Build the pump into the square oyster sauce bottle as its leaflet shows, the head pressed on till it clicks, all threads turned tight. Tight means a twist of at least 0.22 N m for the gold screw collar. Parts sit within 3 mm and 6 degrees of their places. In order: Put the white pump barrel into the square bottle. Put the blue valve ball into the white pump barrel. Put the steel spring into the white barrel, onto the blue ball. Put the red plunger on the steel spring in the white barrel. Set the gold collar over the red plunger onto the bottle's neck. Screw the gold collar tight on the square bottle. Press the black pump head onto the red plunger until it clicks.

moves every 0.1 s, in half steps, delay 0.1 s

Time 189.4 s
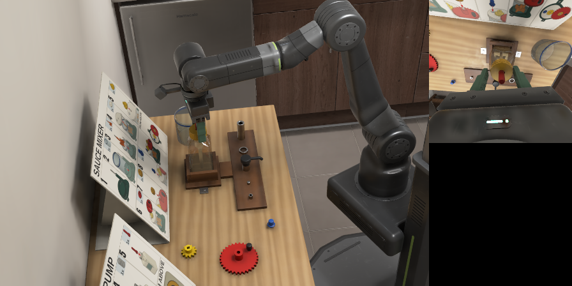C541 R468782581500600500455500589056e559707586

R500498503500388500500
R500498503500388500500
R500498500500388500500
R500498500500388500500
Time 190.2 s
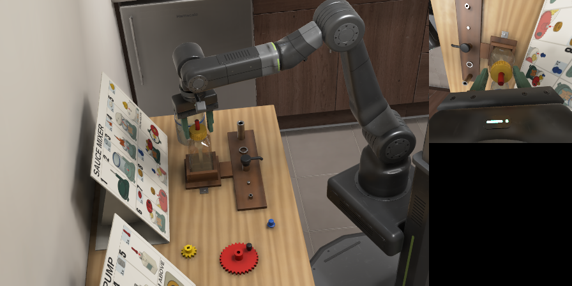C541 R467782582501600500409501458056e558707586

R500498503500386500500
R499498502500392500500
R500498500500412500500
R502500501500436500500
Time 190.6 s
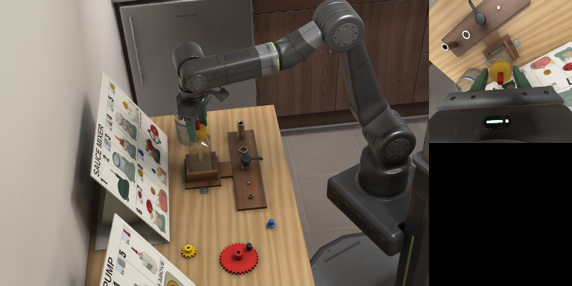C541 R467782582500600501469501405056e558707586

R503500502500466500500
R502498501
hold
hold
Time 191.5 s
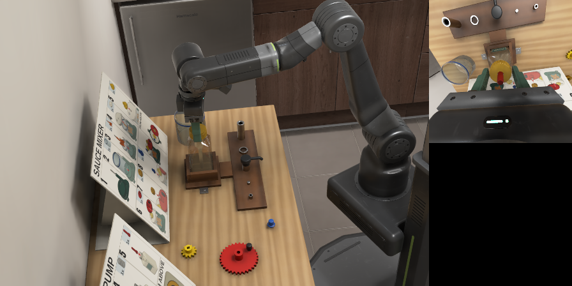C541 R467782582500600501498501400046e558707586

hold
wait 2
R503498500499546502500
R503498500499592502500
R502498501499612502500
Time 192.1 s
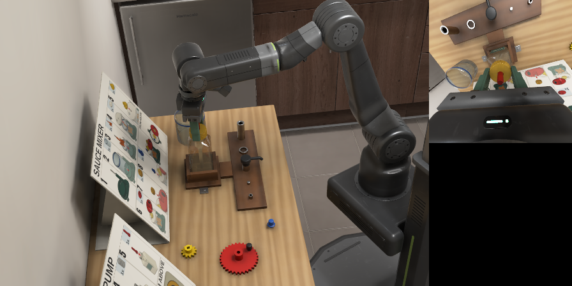C541 R467782582500600501476501403046e558707586

R502498501498612499500
R502498501500612500500
R503498500500612500500
R503498500500614500500
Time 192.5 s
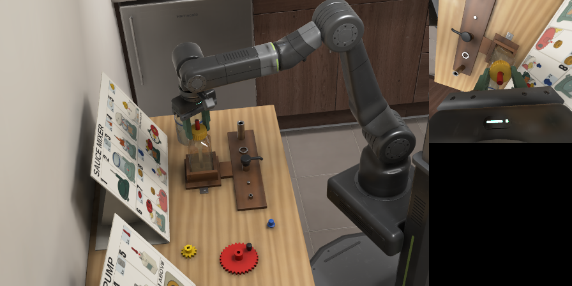C541 R467782582501600500413501451046e558707586

R502500501500614500500
R502500501500612500500
R502498501500612500500
R502498501500614500500
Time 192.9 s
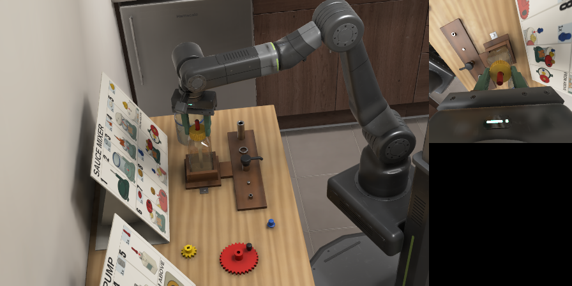C541 R467782582501600500409501541046e558707586

R503498502500614500500
R503498502500612500500
R502498501500612500500
R503498500501614498500
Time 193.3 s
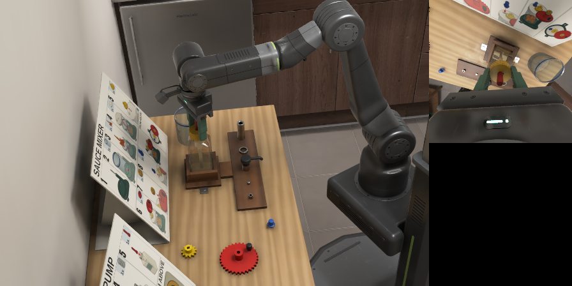C541 R467782582500600499459501591046e558707586

R503498500501614498500
R503498502500612500500
R503498502500612500500
R503500502501614498500
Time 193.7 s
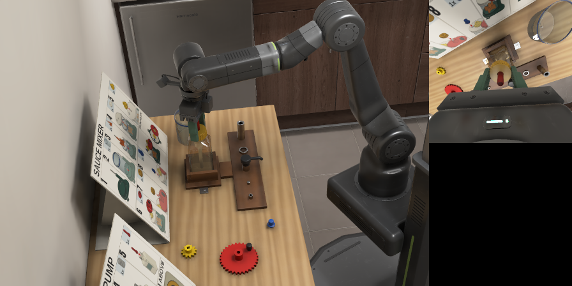C541 R467782582499600499539501592046e559707586

R502500501501614498500
R503498502501612498500
R504498501500612500500
R504498501500614500500
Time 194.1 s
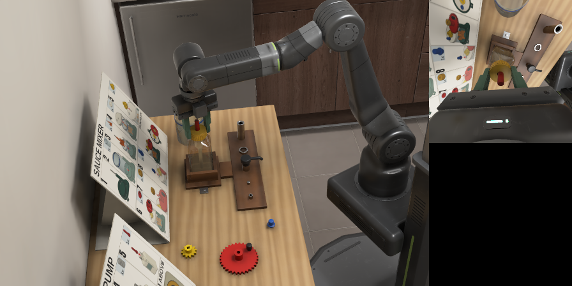C541 R467782582499600500594501533046e558707586

R504498501500614497500
R502498501500612497500
R502498501501608498500
R503498502500590500500
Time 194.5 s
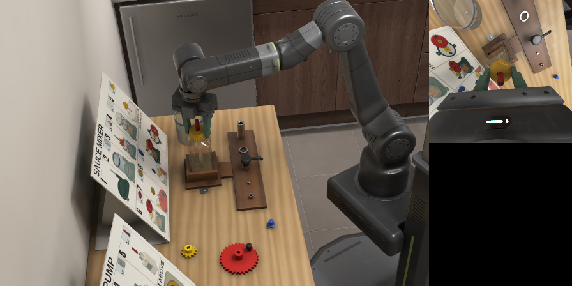C541 R467782582500600500583500445046e558707586

R504498501500564500500
R502498501500534500500
hold
hold
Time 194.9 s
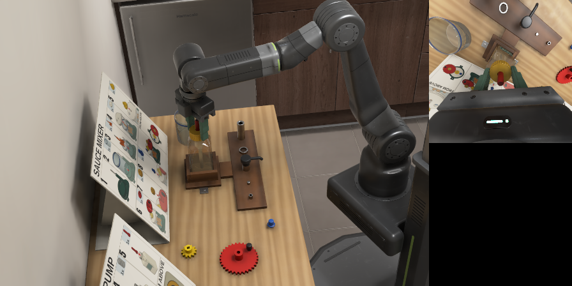C541 R467783582499600501563501422046e558707586

hold
R504498501500500500511
hold
hold
hold
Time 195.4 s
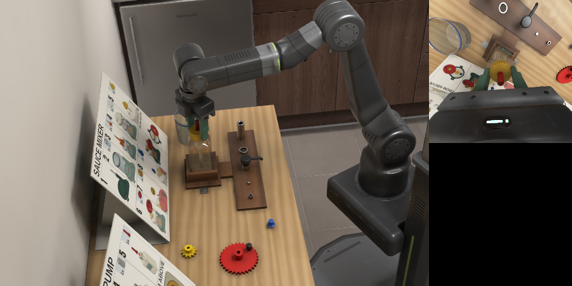C541 R467783582499600501563501422054e559707586

hold
hold
R500500500498454499500
R502498501500408500500
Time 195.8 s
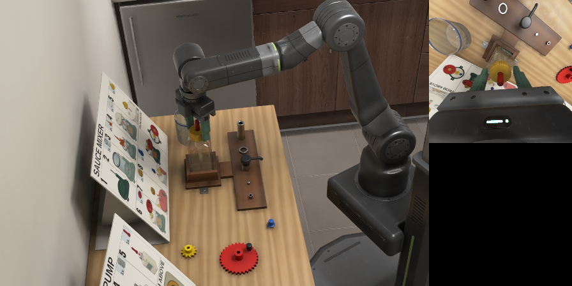C541 R467782582500600501566501425057e558707586

R502498501500390500500
R502498501500388500500
R500500500500388500500
R502498501500388500500
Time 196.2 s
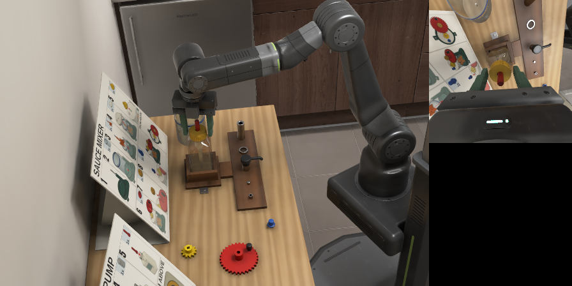C541 R467783582500600500600500505057e558707586

R502498501500386500500
R502498501500386500500
R502500501500388500500
R502498501500388500500
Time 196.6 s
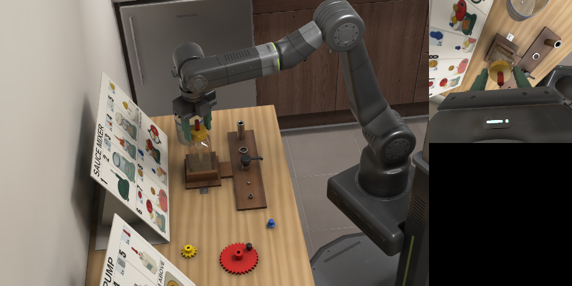C541 R467782582500600500564500577057e558707586

R502498501500388500500
R502498501500388500500
R503500500500386500500
R503500500500386500500
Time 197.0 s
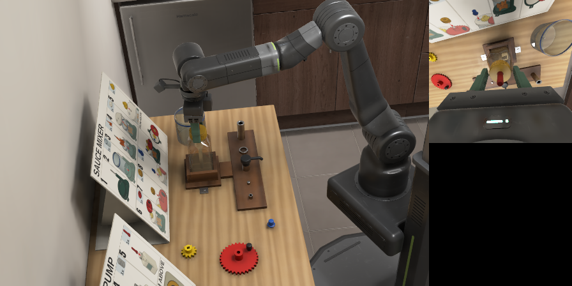C541 R467782582500600500486500599057e558707586

R502498501500388500500
R502498501500388500500
R502498501500388500500
R502498501500386500500
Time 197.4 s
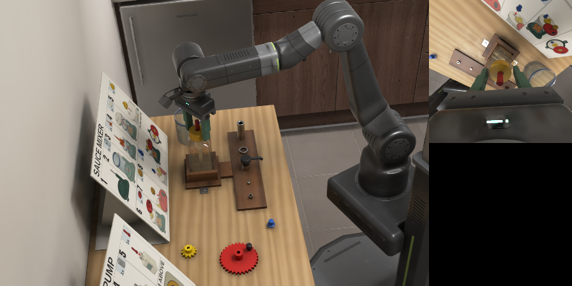C541 R467782582500600499424501565057e558707586

R502498501500386500500
R502500501500388500500
R502500501500388500500
R502498501500388500500
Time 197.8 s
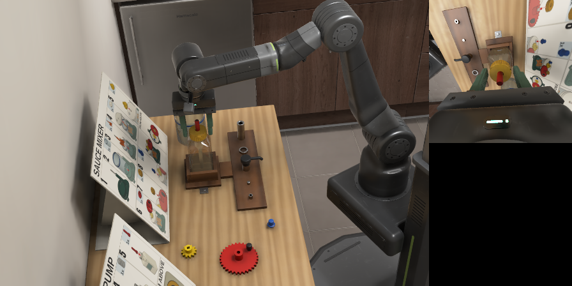C541 R467782582501600500403501478057e557707586

R502498501499386502500
R502498501499386502500
R503498502500388500500
R502498501500392500500
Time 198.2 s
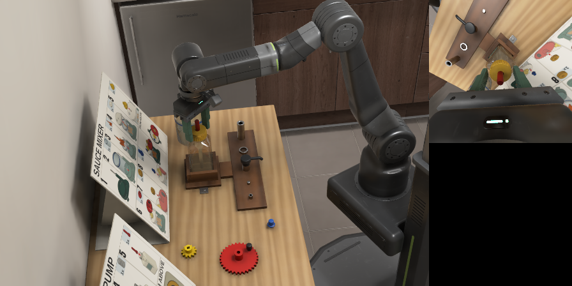C541 R467782582501600500451500413057e558707586

R503500500500410500500
R502500501500436500500
R502498501500466500500
hold
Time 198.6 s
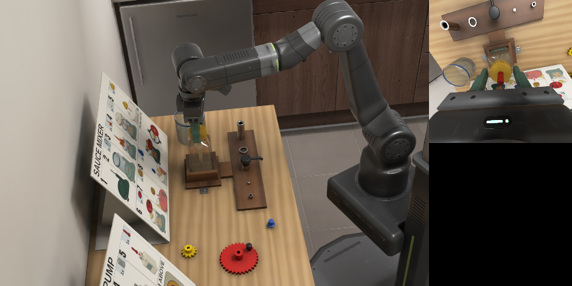C541 R467782582501600501496501400057e558707586

hold
R502498501499500502479
hold
hold
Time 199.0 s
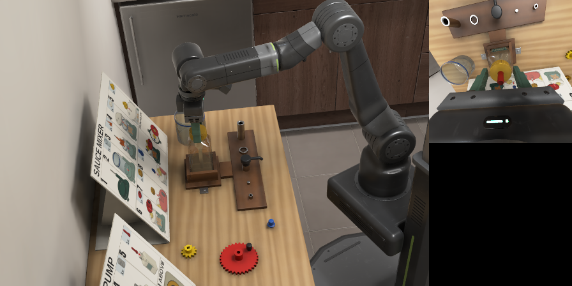C541 R467782582500600500499500400047e558707586

hold
R503500500
hold
hold
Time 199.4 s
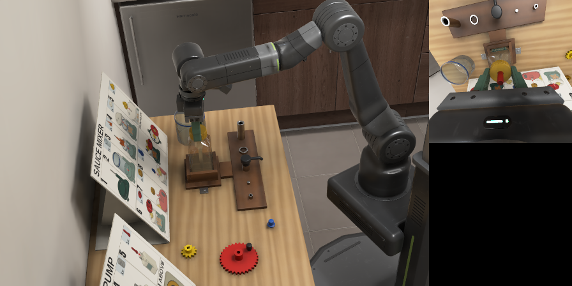C541 R467782582500600500499500400046e558707586

R502500501
hold
R502500501500508500500
R502500501500546500500
R502500501500584500500
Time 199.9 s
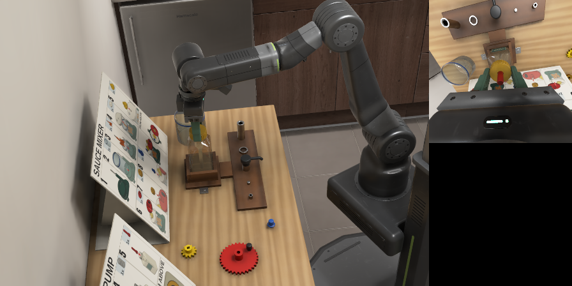C541 R467782582500600501493501400046e558707586

R502500501500604500500
R502500501500608500500
R502500501500608500500
R502500501500608500500
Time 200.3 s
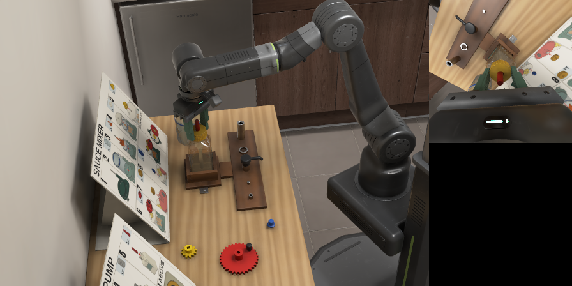C541 R467782582501600500420501440046e558707586

R502500501500608500500
R502500501500608500500
R502500501500608500500
R502500501500608500500
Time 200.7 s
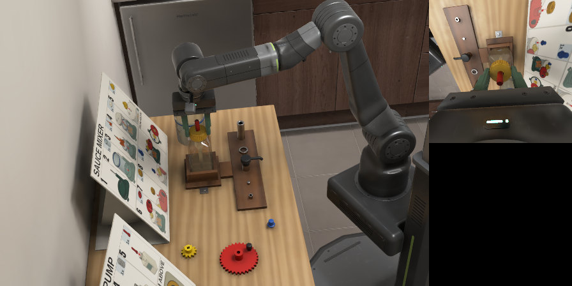C541 R467782582501600500400501505046e558707586

R502500501500608500500
R502500501500608500500
R502500501500610500500
R502500501500610500500
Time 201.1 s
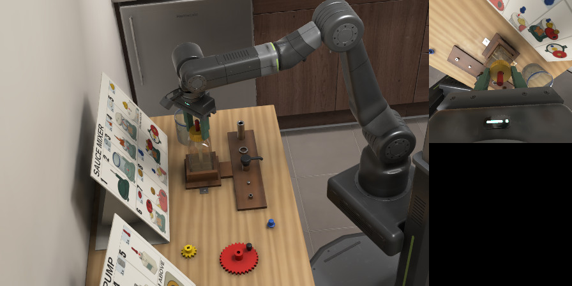C541 R467782582500600499433501574046e558707586

R502500501500608500500
R502500501500604500500
R502500501500592500500
R502500501500576500500
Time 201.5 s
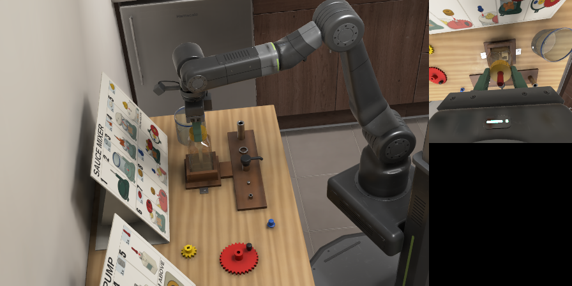C541 R467783582500600499504501600046e558707586

R502500501500556500500
R502500501500538500500
R502500501500526500500
R502500501500518500500
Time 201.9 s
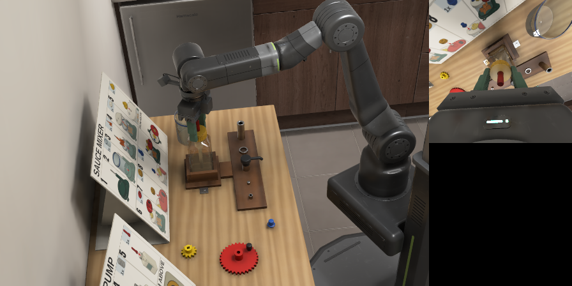C541 R467783582500600499542501591046e558707586

hold
hold
R502500501500508500500
R502500501500512500500
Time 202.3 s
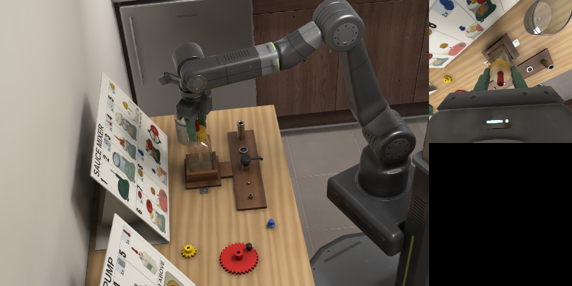C541 R467783582500600499546501589046e558707586

hold
hold
R502500501500504500510
hold
hold
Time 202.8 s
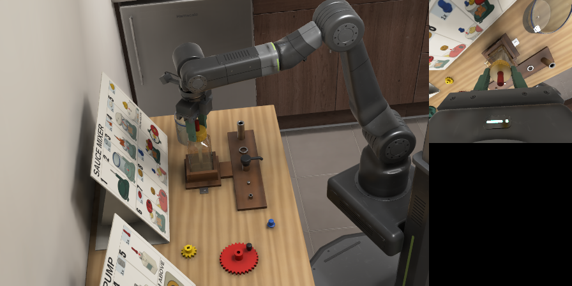C541 R467783582500600499548501588046e558707586

hold
hold
hold
hold
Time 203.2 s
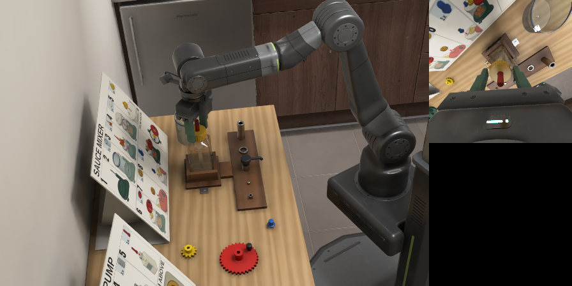C541 R467783582500600499549501587056e558707586

hold
R502478501500500500488
R503454502
R504430501500498500500
R504422501500496500500
